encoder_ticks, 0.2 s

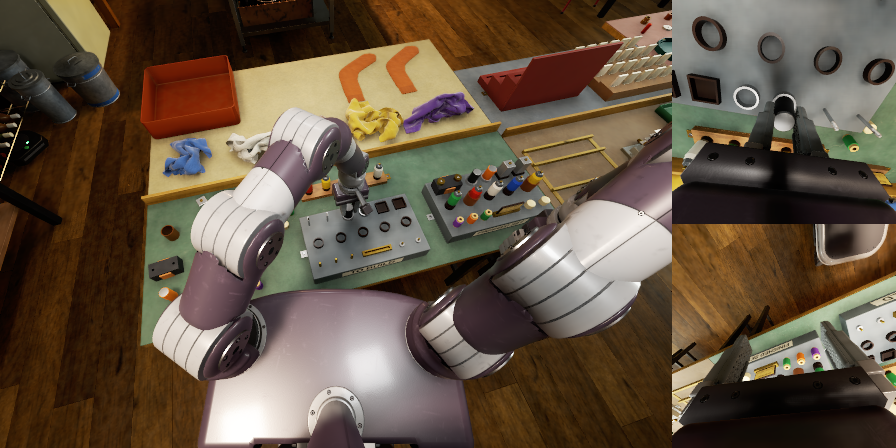R joints 53 18 18 116 0 28 -52, 262 -455 238, 1 -1 -100, 1 100 -1, 94. L joints -30 52 20 77 -1 31 47, 457 -41 103, 1 1 -100, -27 96 0, 28. Torso joints 801. Base. Head 0 62. Camera 3 -2 858, 47 0 -88, 0 -100 0
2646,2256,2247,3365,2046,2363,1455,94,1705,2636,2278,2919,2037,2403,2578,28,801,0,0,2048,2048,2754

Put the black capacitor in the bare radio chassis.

2644,2259,2246,3361,2045,2367,1458,94,1706,2663,2281,2902,2039,2393,2575,18,800,0,0,2048,2047,2754
